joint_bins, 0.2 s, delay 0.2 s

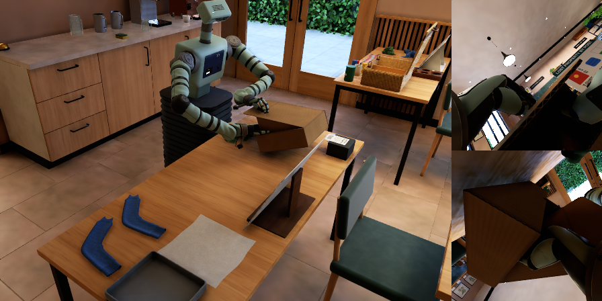R joints 51 62 -77 95 -92 -42 88, 588 -184 143, 99 10 11, -11 99 0, 0, tips 13 32 104, 16 41 104, 3 41 104. L joints 70 17 -82 99 -4 -99 127, 519 -117 206, 81 -23 -53, -52 14 -85, 0, tips 11 -42 102, 19 -42 105, 3 -43 106. Torso joints 223. Base. Camera 1295 -1673 968, -47 73 -50, 83 56 2

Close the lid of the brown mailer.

128 128 128 128 128 128 128 0 128 128 128 128 128 128 128 128 128 129 128 136 134 144 126 117 1 128 128 128 128 128 128 128 128 128 128 128 128 128
